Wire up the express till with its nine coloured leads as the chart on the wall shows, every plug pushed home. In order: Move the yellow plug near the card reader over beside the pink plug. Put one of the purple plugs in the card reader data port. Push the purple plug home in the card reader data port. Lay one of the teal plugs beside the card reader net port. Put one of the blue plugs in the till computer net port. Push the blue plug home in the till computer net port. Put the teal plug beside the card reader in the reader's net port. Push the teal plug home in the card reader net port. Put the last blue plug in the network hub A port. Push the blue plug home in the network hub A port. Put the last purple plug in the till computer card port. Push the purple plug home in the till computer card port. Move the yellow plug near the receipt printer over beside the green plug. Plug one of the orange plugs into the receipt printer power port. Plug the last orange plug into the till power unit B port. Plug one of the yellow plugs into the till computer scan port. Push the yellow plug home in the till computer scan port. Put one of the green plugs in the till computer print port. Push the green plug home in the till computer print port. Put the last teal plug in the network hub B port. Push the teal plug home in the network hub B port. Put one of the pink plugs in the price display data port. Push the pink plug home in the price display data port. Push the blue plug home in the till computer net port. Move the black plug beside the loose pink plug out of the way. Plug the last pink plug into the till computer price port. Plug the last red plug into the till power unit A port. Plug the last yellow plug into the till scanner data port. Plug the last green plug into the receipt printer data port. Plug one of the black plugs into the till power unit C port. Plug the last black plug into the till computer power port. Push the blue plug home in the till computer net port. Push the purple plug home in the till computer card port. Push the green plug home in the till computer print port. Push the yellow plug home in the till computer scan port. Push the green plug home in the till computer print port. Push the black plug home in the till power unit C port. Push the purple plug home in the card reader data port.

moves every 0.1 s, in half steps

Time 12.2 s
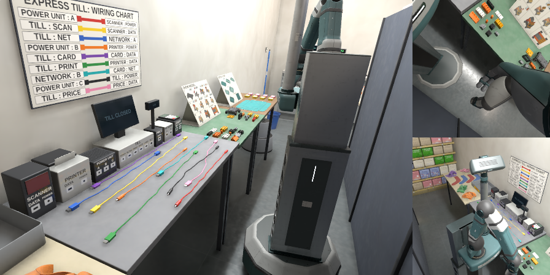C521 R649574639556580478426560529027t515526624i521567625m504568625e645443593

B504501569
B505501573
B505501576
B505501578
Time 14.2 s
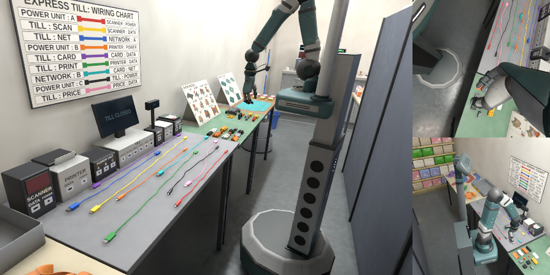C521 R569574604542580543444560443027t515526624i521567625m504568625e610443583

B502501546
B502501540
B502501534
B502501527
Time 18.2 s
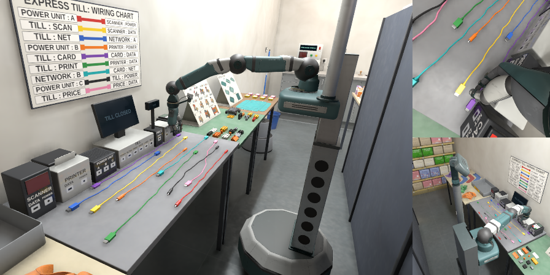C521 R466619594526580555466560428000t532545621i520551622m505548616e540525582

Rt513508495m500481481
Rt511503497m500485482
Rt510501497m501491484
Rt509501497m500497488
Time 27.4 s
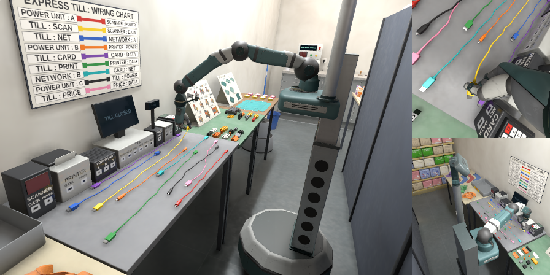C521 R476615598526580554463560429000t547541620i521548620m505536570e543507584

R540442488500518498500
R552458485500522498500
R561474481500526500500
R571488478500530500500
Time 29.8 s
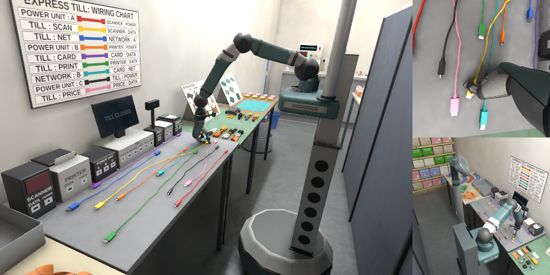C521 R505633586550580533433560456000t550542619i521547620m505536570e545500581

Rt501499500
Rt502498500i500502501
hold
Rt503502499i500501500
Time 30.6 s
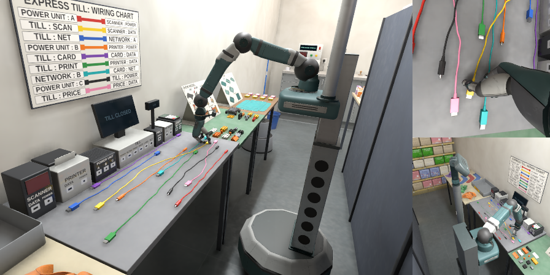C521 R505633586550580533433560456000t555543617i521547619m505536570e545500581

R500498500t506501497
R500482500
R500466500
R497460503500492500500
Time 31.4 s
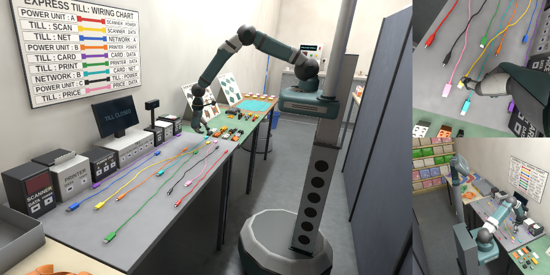C521 R499618588535580549452560435000t561545614i521548619m505536570e548491580

R468458510500422500500
R470476512500418500500
R472490511500416500500
R474498513500412498500
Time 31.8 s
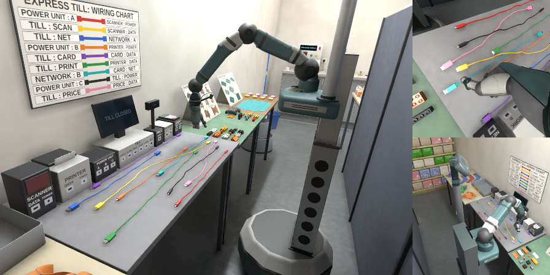C521 R492613591500580560499560420000t561545614i521548619m505536570e549489580

R473500515500410500500
R471502517500412500500
R468504518500414500500
R454510522500420500500
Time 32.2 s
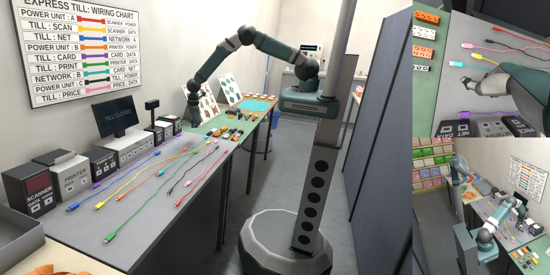C521 R484614594464580548547560436000t561545614i521548619m505536570e548491581

R445518526500428500500
R447520526500446500500
R457516519500466500500
R478510510500484502500
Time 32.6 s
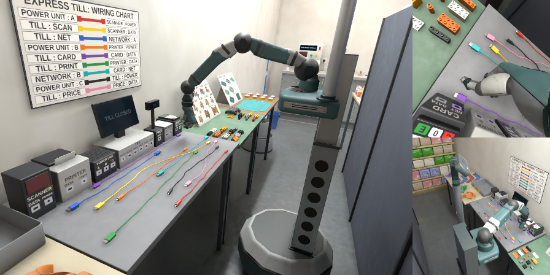C521 R473617598451580534566560455000t561545614i521548619m505536570e545500584

hold
R500500500
R500498500500500500500
hold
Rt492509499i500502504
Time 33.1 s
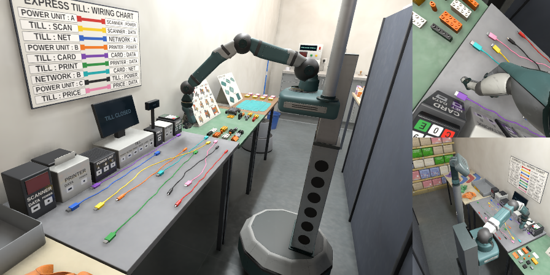C521 R472618599449580533567560456000t561545614i521548619m505536570e544501584

hold
Ri500503504
Ri500504503
hold
hold
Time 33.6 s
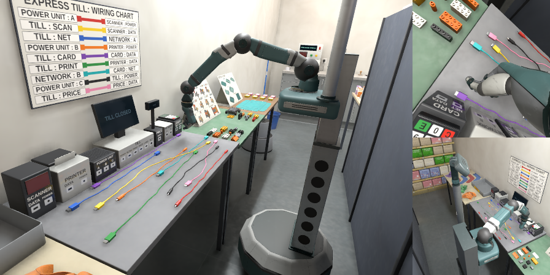C521 R473618599449580533567560456000t553553613i521554626m505536570e544501584

hold
hold
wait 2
R484510502
R466520504
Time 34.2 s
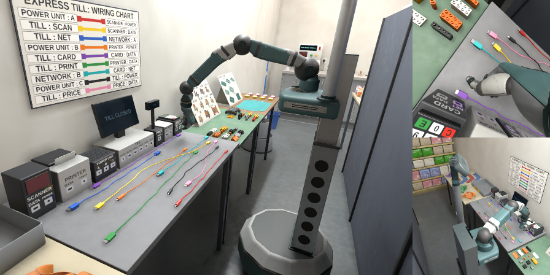C521 R470619599449580533567560456000t553554613i521554626m505536570e544502584

R454528505500500498500
R452528506
R462528505
R472526505
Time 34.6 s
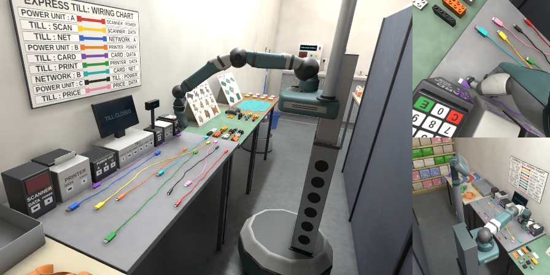C521 R462624600450580533567559456000t553554613i521554626m505536570e541517584

R483524504
R492524502
R498520500
R502514500
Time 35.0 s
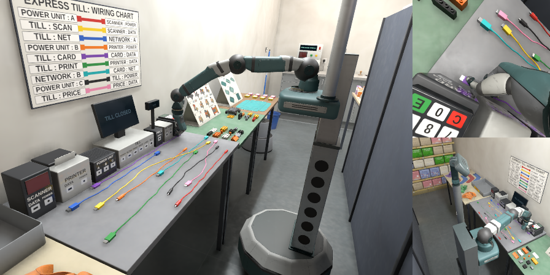C521 R460630600450580533567560456000t553554613i521554626m505536570e541525585

R507508496
R511506495i501502499
R507502496i502505500
R504500499t501499500i502506500
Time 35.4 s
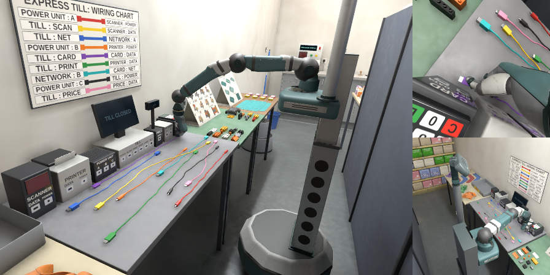C521 R461630600450580533567560456000t553553613i522553624m505536570e541524584

Ri502507502
Ri500507503
Ri499504503
R504502499t499501499i497499501
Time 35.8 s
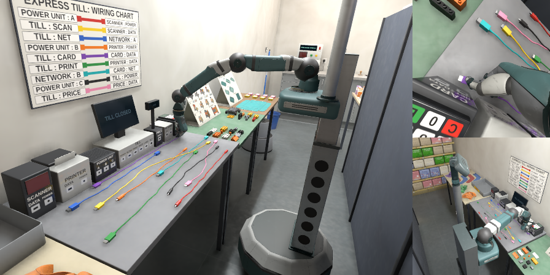C521 R461630600450580533567560456000t554552613i521556626m505536570e541524584

R515502494t499501500i497498501
R526502487i498497500
R535500485i500499499
R537500484i502505500
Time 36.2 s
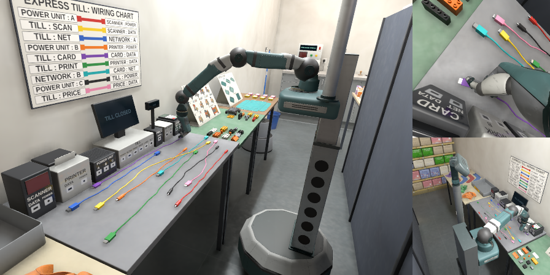C521 R467631597450580533567560456000t553553613i519552626m505536570e541517583

R535498485i503508501
R532498488i502502500
R521492493
R508482498i500497499
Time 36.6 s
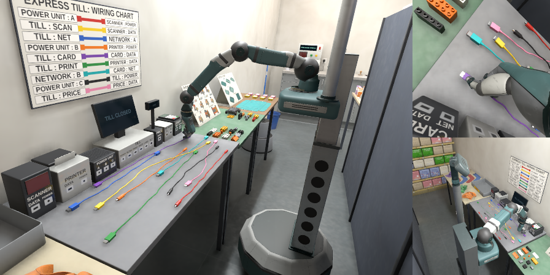C521 R473629595450580533567560456000t553553613i522555626m505536570e542510582

R496472501i500498500
R493468504i500499500
R495478503
Ri499501500
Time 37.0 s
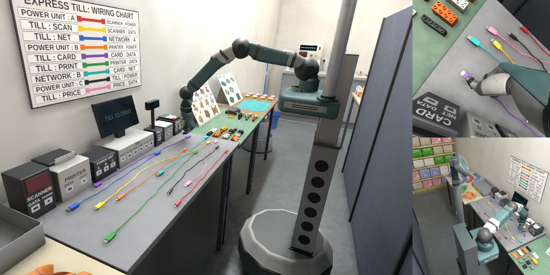C521 R472624595450580533567560456000t553553613i522554625m505536570e543506582

hold
hold
R515484494500508502500
R530468486500520502500
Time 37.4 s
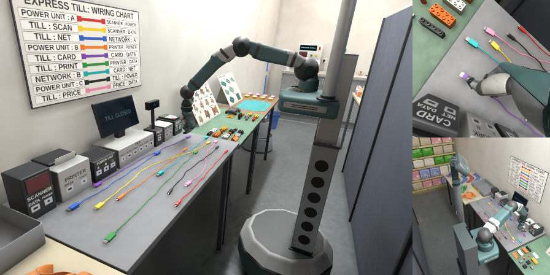C521 R474622595451580535565560454000t553553613i521555625m505536570e543504582

R538456480500532500500
R538454480500542500500
R527464483500552500500
R514480490500560498500
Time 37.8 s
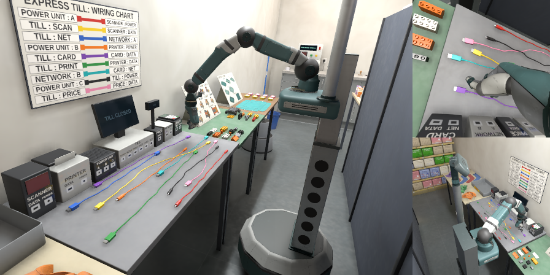C521 R481614591465580549545561435000t553553613i521555626m505536570e547493579

R503492495500568498500
R495498497500576500500
R493500498500580500500
R492502500500580500500
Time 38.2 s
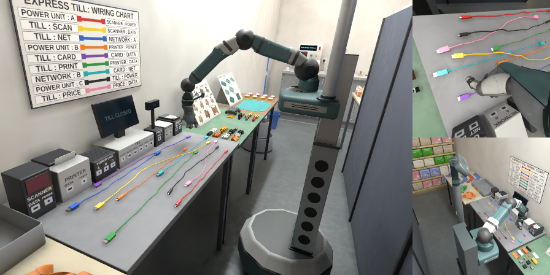C521 R481613591497580560504560420000t553553613i521555626m505536570e546496579

R485504506500574500500
R474508511500566500500
R457518517500558500500
R444526524500550500500
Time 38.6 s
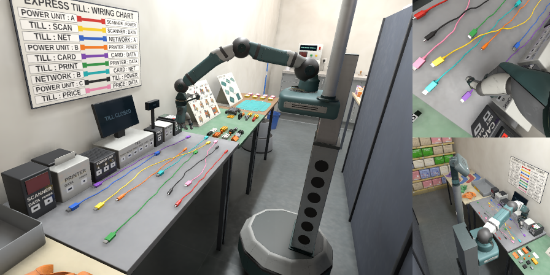C521 R477615593523580556470560426000t553553613i521555626m505536570e543506581

R446526524500536502500
R455522519500522502500
R476512510500510502500
R493504504
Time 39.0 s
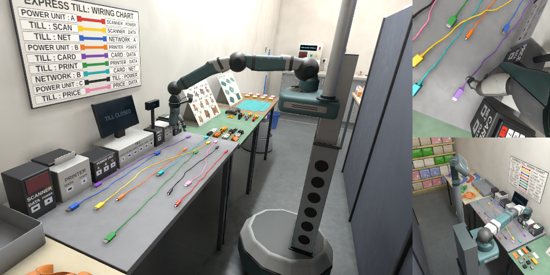C521 R468620597533580550456560433000t553553613i521555625m505536570e541523584

hold
hold
R498500500500500500500t498499501i500492495
Rt501500500
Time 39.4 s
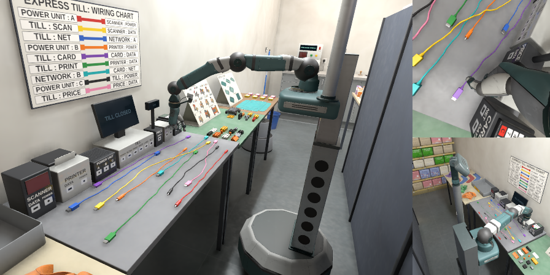C521 R468620597533580550456560433000t553553613i521550623m505536570e541523584

Rt501500500i500492495
hold
hold
hold
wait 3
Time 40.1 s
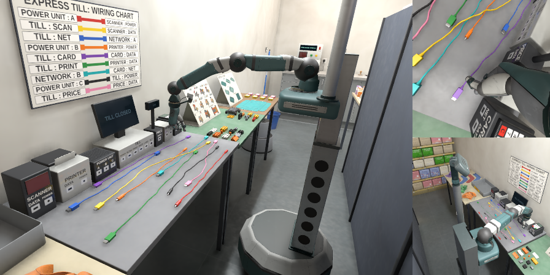C521 R468620597533580550456560433000t554553613i521545620m505536570e541523584

R511510510t500498501
R519522520500498500500
R526532529
R526536531500498500500
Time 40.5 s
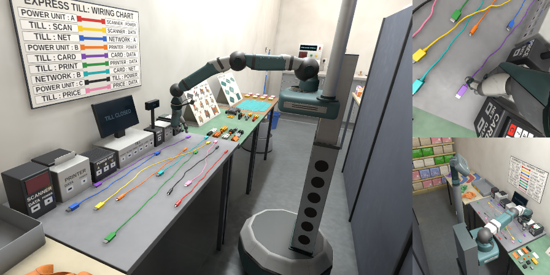C521 R471624600532580551457560433000t554552614i521545620m505536570e541521586

R522534523t500499500
R516528516
R508524508
R503522503
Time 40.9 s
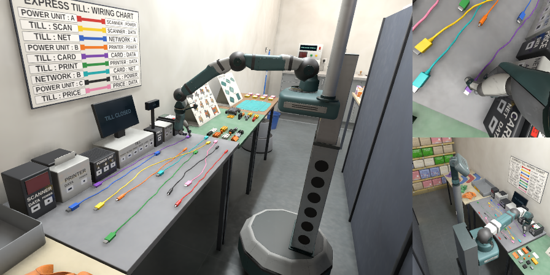C521 R475630604532580551457560433000t554551614i521545620m505536570e541523588

R502518500
R504512499
R503506497
hold
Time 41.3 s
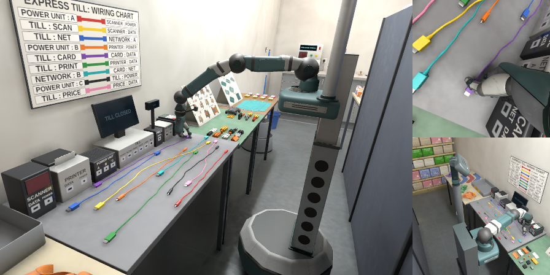C521 R476633604532580551457560433000t554551614i521545620m505536570e541525588

hold
Rt500499501i500501500
Rt491496504
hold
Rt491497504
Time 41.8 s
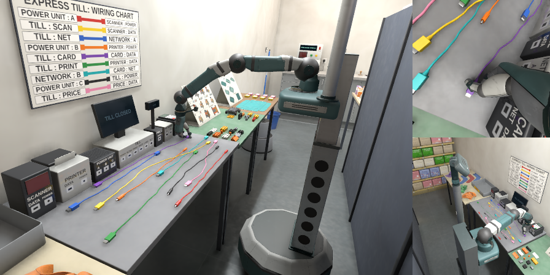C521 R476633604532580551457560433000t551549616i521545620m505536570e541525588

Rt491498503
Rt491498503
Rt491497503i499500500
hold
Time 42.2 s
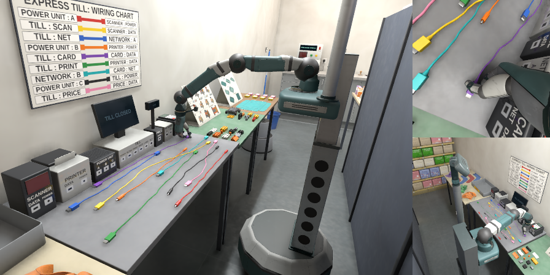C521 R476633604532580551457560433000t549546617i520545619m505536570e541525588

Ri500500501
Rt492500502
hold
hold
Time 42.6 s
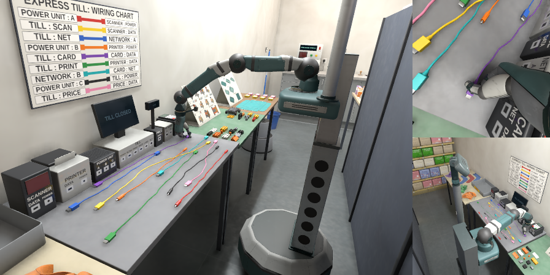C521 R476633604532580551457560433000t548545618i520545620m505536570e541525588

hold
R500498502
R500488502
R500478500
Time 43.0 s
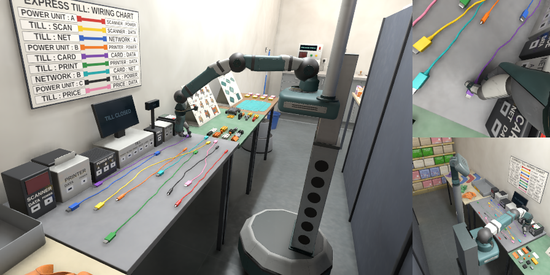C521 R476631604532580551457560433000t548545618i520545620m505536570e541524588

R500472500
R502474500
R500484500
R500494500
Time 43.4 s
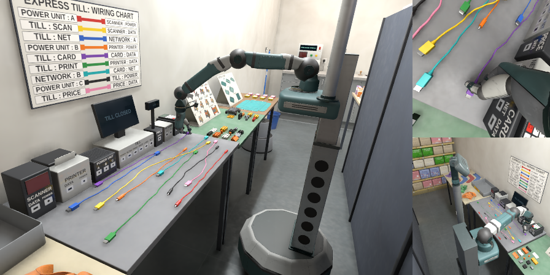C521 R476627604532580551457560433000t548545618i520545620m505536570e541519588

hold
hold
R512480497500490500500
R524462496500480502500
R532450494501468504500
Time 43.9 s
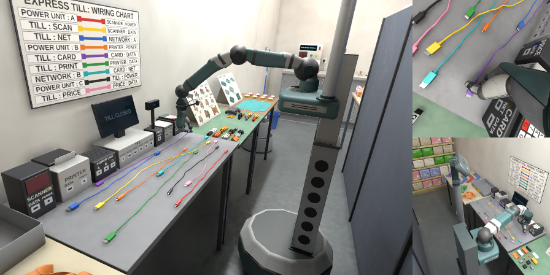C521 R478623604528580553462560430000t548545618i520545620m505536570e542512588

R532452496501456504500
R524464498501450504500
R518482500503448503500
R513494501503442505500
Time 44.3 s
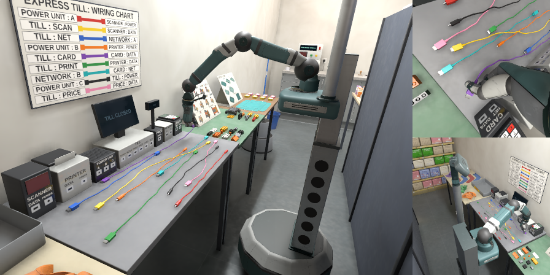C521 R482616603504580560487560421000t548545618i520545620m505536570e546498586

R509498504505436505500
R510500506505432505500
R510502506508432506500
R508500508508434506500
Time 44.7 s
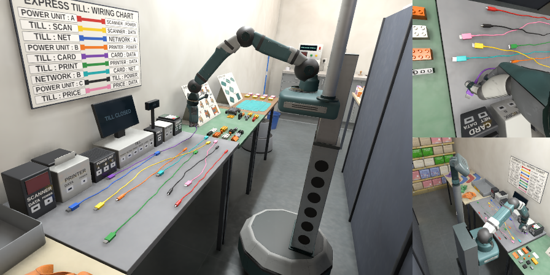C521 R483616604471577557522564426000t548545618i520545620m505536570e548492586

R508500508507438504500
R500502510507444504500
R493504514507452504500
R479506522507460504500
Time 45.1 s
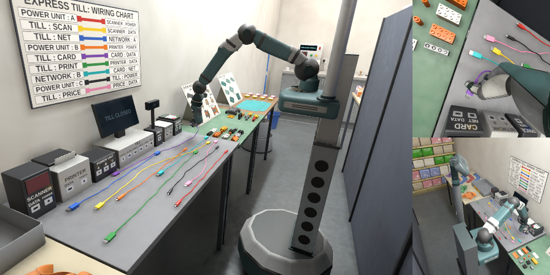C521 R482616606447572544547569445000t548545618i520545620m505536570e549490587

R468512529507466502500
R463522526504474501500
R466532521504484501500
R475536515
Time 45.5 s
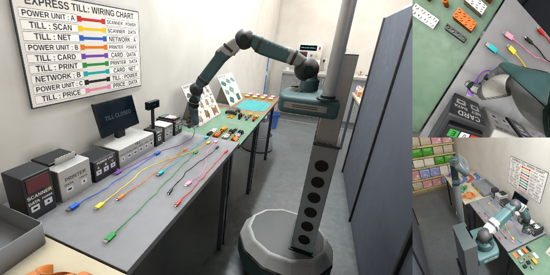C521 R476619610438570536556571457000t548545618i520545620m505536570e547497590

R484532508
R491518504
hold
R500500500
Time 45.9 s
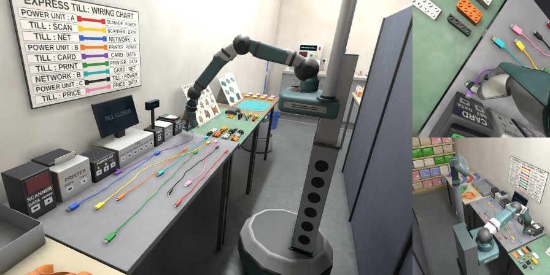C521 R472625612438570535556571458000t548545618i520545620m505536570e545502591

hold
Ri500500499
Ri501501500
Ri501502500
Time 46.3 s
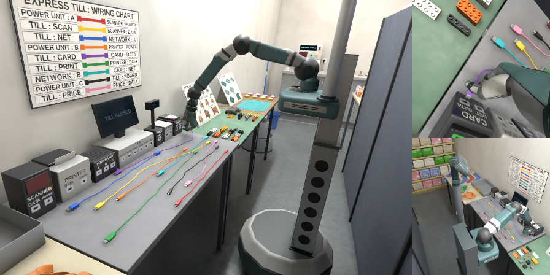C521 R472625612438570535556572458000t548545617i520546620m505536570e545502591

Ri501501500
hold
Ri500499499
hold
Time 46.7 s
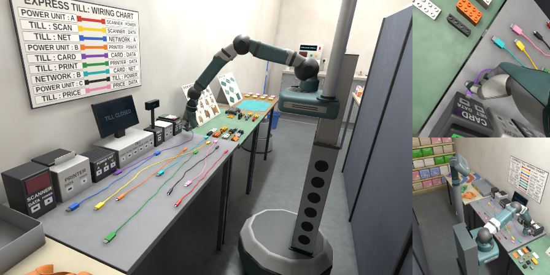C521 R472625612438570535556572458000t549545617i521546620m505536570e545502591

hold
hold
hold
R496500501499500496500
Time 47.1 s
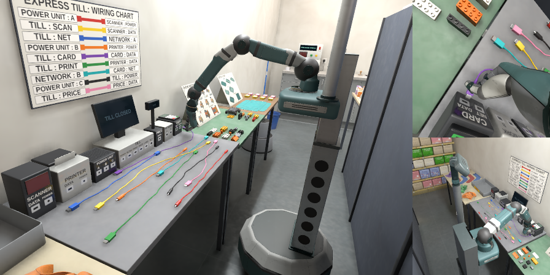C521 R472625612438570535556571458000t549545617i521546619m505536570e545502591

R492500502498500492500
R489500505498500492500
R489500505499500494500
R491500504
